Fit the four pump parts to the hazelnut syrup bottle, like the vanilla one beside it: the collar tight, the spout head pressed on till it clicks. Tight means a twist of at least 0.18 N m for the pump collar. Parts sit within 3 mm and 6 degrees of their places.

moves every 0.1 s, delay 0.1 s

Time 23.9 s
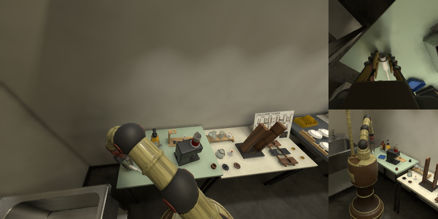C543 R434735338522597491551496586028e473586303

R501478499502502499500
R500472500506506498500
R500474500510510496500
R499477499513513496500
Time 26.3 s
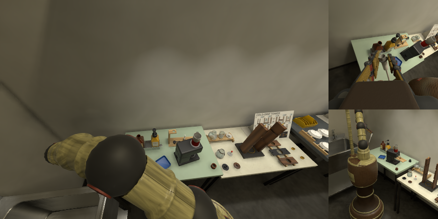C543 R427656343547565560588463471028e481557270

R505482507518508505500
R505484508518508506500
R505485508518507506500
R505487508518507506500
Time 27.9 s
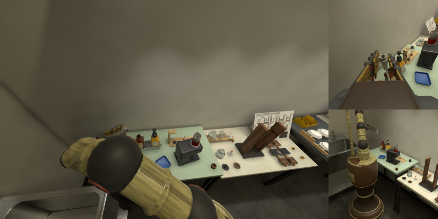C543 R436647359552529581580516443028e478562273

R508498507
R514498516
R520499525
R521499529
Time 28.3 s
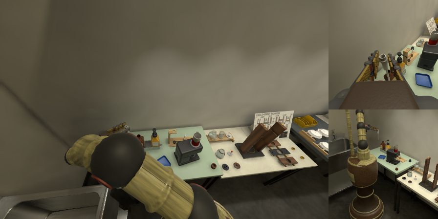C543 R438647362552529580580516442028e479561275

R522500530
R521503528
R516513520
R510524512
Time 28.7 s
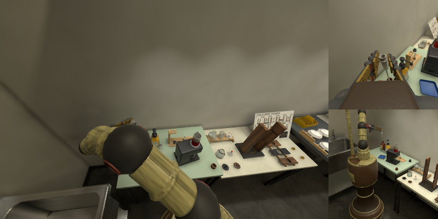C543 R447649376552529580580516442028e482561280

R504534504
R501541500
R501546499
R502549499
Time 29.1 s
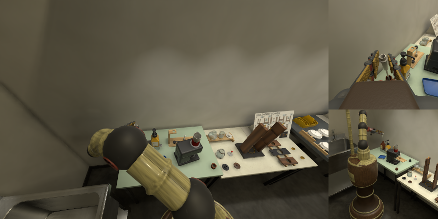C543 R448662378552529580580516442028e478568285

R502544499500500500500
R501536499
R501525499
R502517498
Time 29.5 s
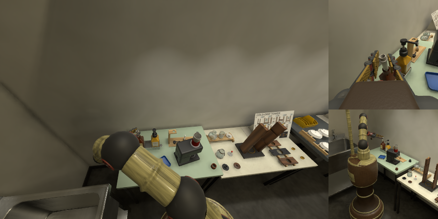C543 R448682378553529580580516442028e472579289

R502508498
hold
R501499499
hold
hold
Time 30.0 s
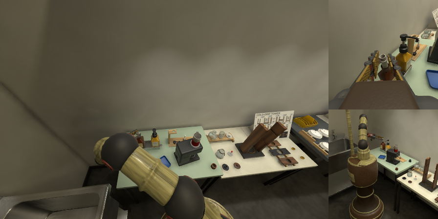C543 R448686378552529580580516442028e470583290

hold
Re492502505
hold
hold
Re493503504
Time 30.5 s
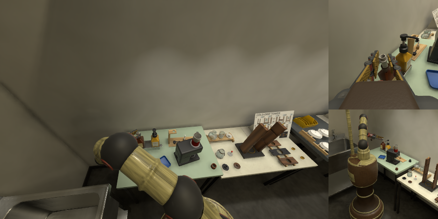C543 R448686378552529580580516442028e470582290

hold
Re493503504
R501499499
R501502500
R500506500
R500510500501500500500
R500513500
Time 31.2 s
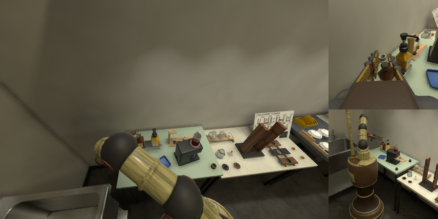C543 R448687378552529580580516442028e469584290

R501512499
R501509499
hold
hold
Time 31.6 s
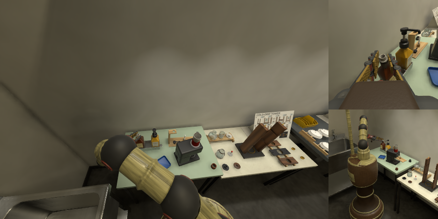C543 R448693378552528580580516442028e467588291

hold
R501499499500500500514
hold
hold
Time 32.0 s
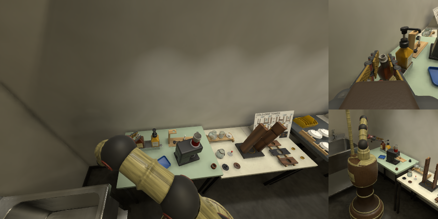C543 R448693378552528580580516442028e467588291

hold
hold
hold
hold
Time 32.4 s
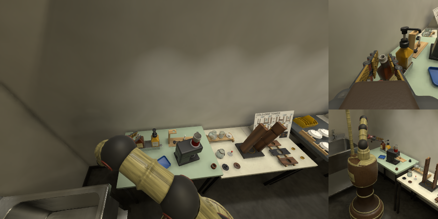C543 R448693378552528581580516442033e467588292

hold
hold
hold
hold
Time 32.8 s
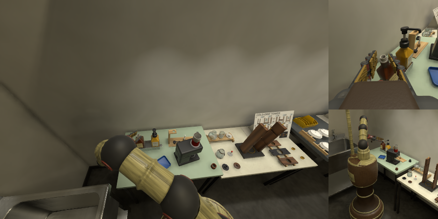C543 R448693378552528581580516442041e467588292

hold
hold
hold
hold
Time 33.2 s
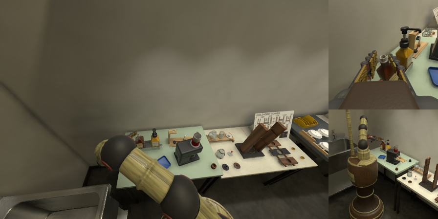C543 R448693378552528581580516442041e467588292

R502488498
R504477499499500501484
R513464502495499504500
R525460504491498506500
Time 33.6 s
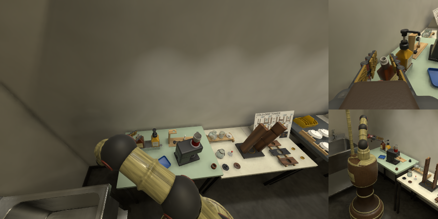C543 R448691378552528581580516442042e469585290

R536457507488497507500
R542460508486497508500
R546463509484497509500
R548467508483496509500
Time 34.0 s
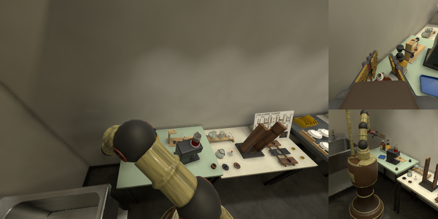C543 R458676381546542578581515444036e487563288

R551473508483495508500
R553479508483494508500
R555486509483493508500
R556494509484492508500
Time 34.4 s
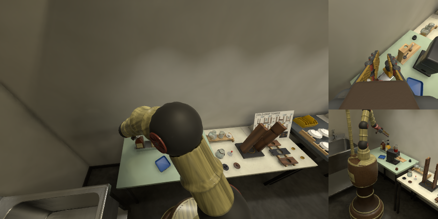C543 R480663385533567566584511447026e511545283

R557504508485491506500
R556512507486491505500
R554520506487491505500
R552524506488490504500
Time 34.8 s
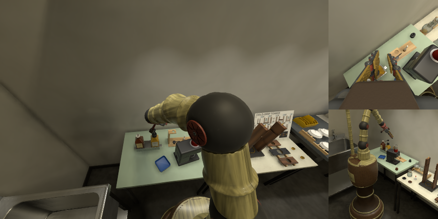C543 R502665389518583553589509455026e528539282

R552527505488490504500
R551528505489490503500
R550530505489491502500
R548532505489492501500
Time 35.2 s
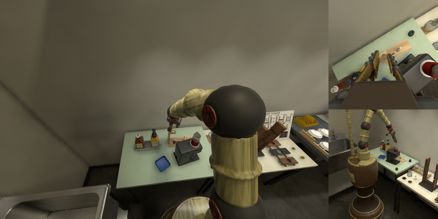C543 R522676392506592539594508466026e537540290

R546534506489494500500
R542537506490495498500
R532539504492497496500
R522538502494499496500
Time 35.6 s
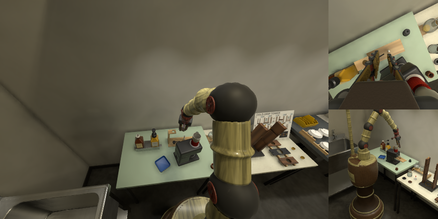C543 R540690395503597525597504474026e544547304

R511529500497500497500
R504519500
R500508499
hold
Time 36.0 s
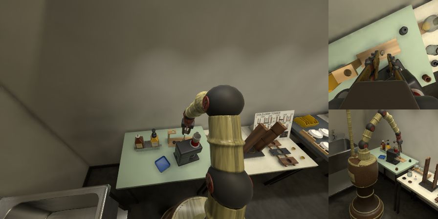C543 R546703395506598519597499475026e545555313

hold
hold
hold
hold
R500507500
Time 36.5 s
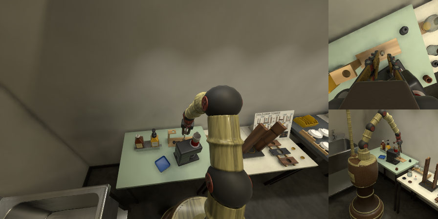C543 R546704395506598520597499475026e545555314

R499516500
R498525500
R499526501
R500522499
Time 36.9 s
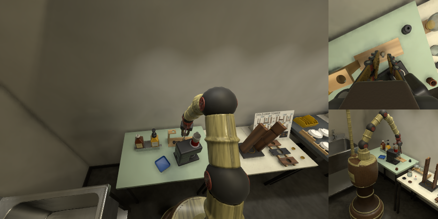C543 R545712396506598519597499475026e545559318

R500514499
R500506499
R501501499
hold
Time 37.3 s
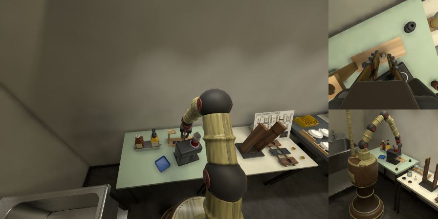C543 R545718396506598519597499475026e544563322

R501498499500500500474
hold
hold
hold
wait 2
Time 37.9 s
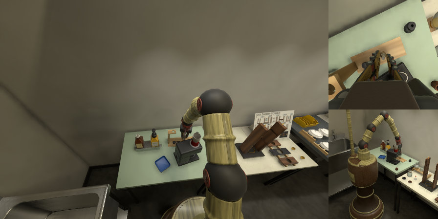C543 R545718396506598520597498475021e544563322

hold
hold
hold
hold
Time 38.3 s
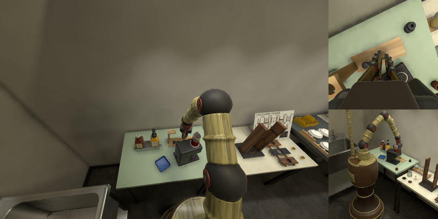C543 R545718396506598520597499475008e544563322

hold
hold
R501488499
R501476499
R500462499
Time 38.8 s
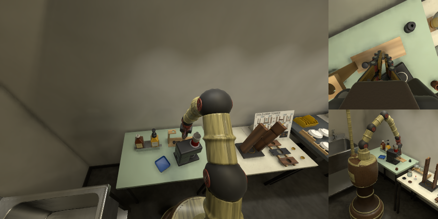C543 R545717396507598519597498475008e544563321

R499456498
R494448499500499500500
R487445499499497500500
R480444499499496500500
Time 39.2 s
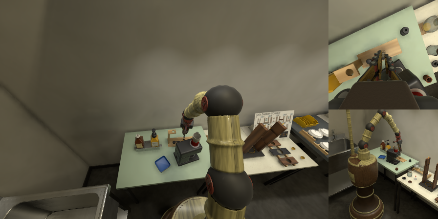C543 R544700396506598520597499476008e544553311

R475445498499494500500
R471447497499494500500
R468448497499493500500
R465452496499493500500
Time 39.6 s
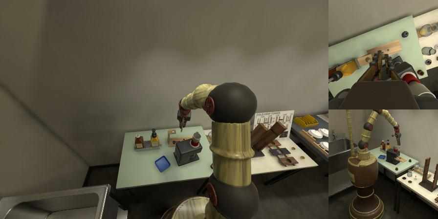C543 R535678395505598520598498483008e541545299

R461454496500493500500
R457459494500492501500
R454463492500492501500
R450471491499492501500
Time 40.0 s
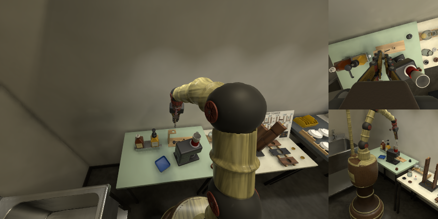C543 R519660394504598521600498493008e538540290

R447477490499492500500
R444486489499491501500
R443493489500491501500
R442500488500492501500
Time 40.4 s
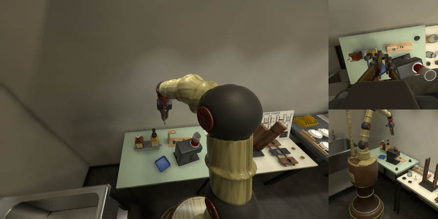C543 R501651391502598520600497503008e532539287

R442503488500492501500
R443506487500491501500
R444507488500491501500
R445511488500491501500
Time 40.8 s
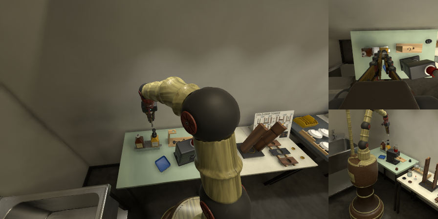C543 R475652385500598520599497516008e524541288

R447516489501490501500
R456523491501491501500
R468527494500493501500
R483525497500496502500
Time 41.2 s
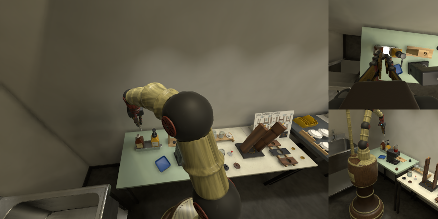C543 R454659381497598520596497528008e514545291

R495518499
R501509498501499501500
hold
hold
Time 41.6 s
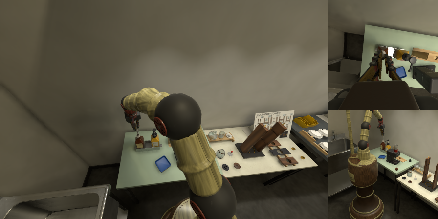C543 R450667380495598520595498532008e511548293

hold
hold
hold
hold
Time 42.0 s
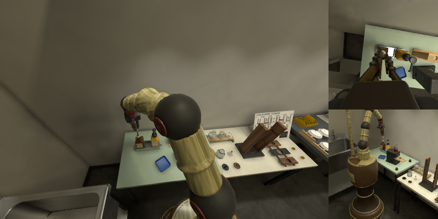C543 R449667380495598521595498532008e510548293

hold
hold
R500504499
R500510498
R500513498
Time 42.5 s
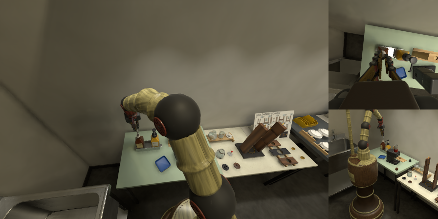C543 R449669380495598520595498532008e510549293

R501512498
R501515499
R502519499
R502522499
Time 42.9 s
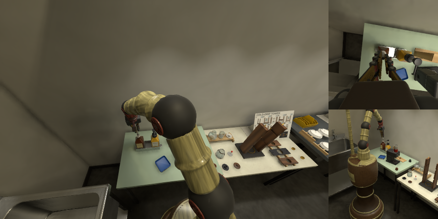C543 R449675380495598520595498532008e508551295

R502522499
R501518499
R501512499
R501505498
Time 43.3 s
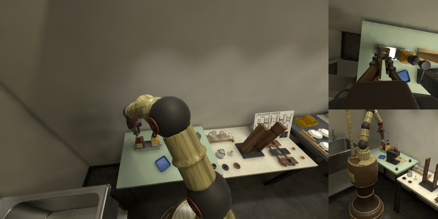C543 R449684380495598521595498532008e506554298

hold
hold
hold
R501498500500500500514
hold
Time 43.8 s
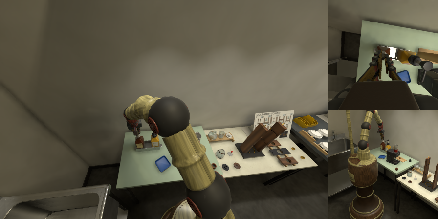C543 R449685380495598521595498532008e506555299

R501498499
hold
hold
hold
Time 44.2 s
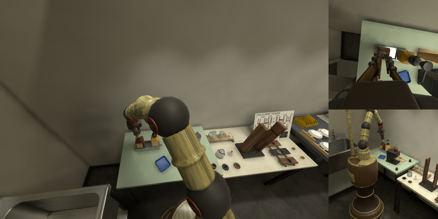C543 R449685380495598521595498532012e506555299

hold
hold
R502488499
R503476499500500501533
R508462500501499502500
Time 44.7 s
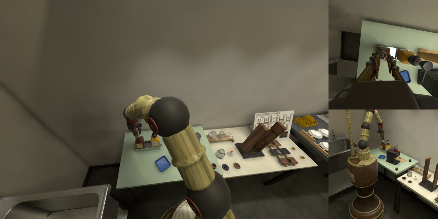C543 R449684380496598520595498532022e506554298

R516455502502498503500
R529456506504497504500
R542465508504497504500
R552479510504496502500
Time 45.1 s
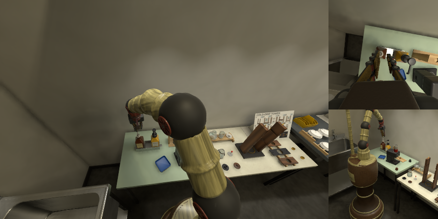C543 R455668381491597523594501534026e515546292

R555489513503496501500
R557499513503496499500
R557505513502497498500
R556509512502497497500
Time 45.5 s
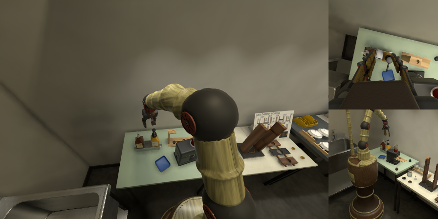C543 R476663387487595527592501540055e526541288

R556513512501498496500
R556515513501498496500
R555517512501498496500
R555519512501498495500
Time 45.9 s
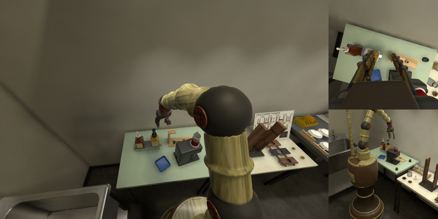C543 R498669393489595528590497543055e533542291

R554520512500498495500
R553521512499498495500
R553522512499498496500
R553523512498498496500
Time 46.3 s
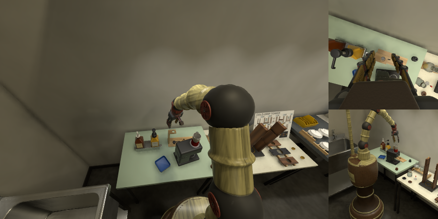C543 R517676397493596528588493546055e539545298

R553524513497499497500
R552524513496499497500
R551525513496499497500
R550525512495499497500
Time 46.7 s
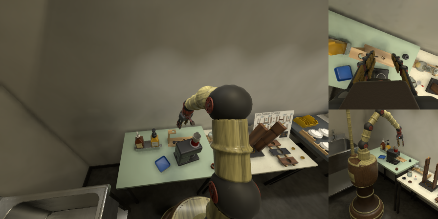C543 R538686403496597524587491549055e546551308

R550527512494499497500
R550527513493499498500
R549529513493499499500
R548530513492500499500
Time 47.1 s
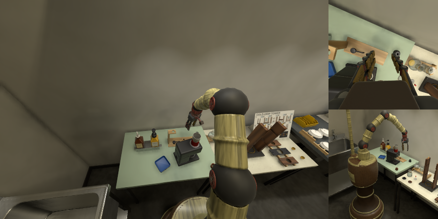C543 R560699409499599514585494552055e555561319

R545531512491500499500
R534533509492500499500
R522534506495500499500
R510528502
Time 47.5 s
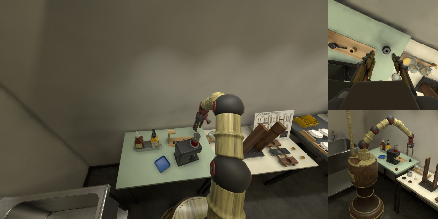C543 R576710414499600503585500553055e564577332

R503518500
R499507499
hold
hold
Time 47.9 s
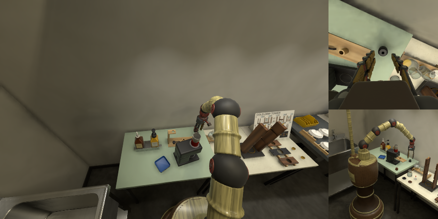C543 R580722415499600500585501553055e566583335

hold
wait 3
R498498498
hold
hold
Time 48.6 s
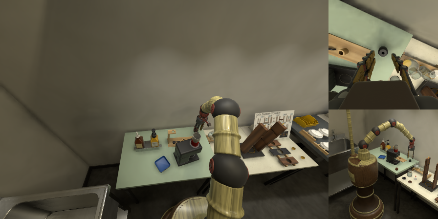C543 R580722415500600500585500553055e565583336

hold
R498508499
R498518499
R498526499
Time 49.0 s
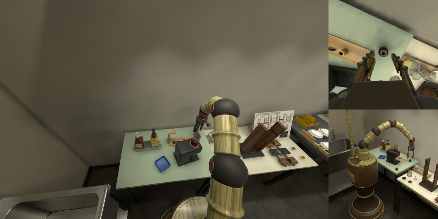C543 R580724415500600500585500553055e565584336

R499525500
R499521499
R499514499
R499506499
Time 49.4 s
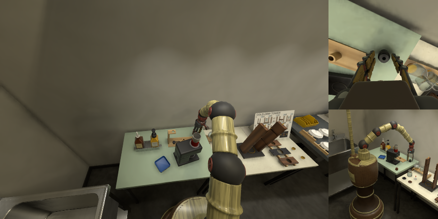C543 R579734415500600500585501553055e566591339

hold
hold
R500497499500500500472
hold
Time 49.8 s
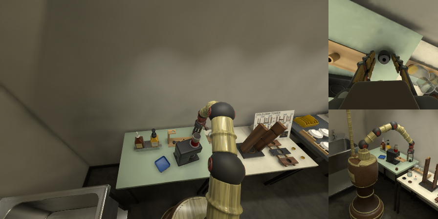C543 R579736415500600500585500553055e566592340

hold
hold
hold
R499498499
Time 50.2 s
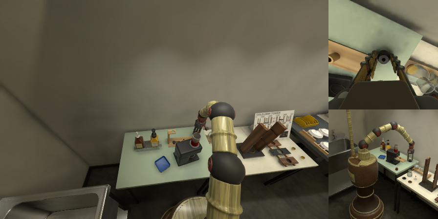C543 R579735415499600500585501553040e566592340

hold
hold
hold
hold
